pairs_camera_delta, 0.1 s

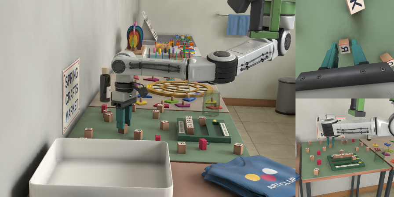R -86 91 1623, -3 97 23, -47 19 -86, 35. Base. Camera 508, 3 -97 -24

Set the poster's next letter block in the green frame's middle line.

position x=+0 y=+5 z=+1 rotation rx=+0.0 ry=+0.0 rz=+0.1 | base forward=+0 left=+0 turn_left=+0.0
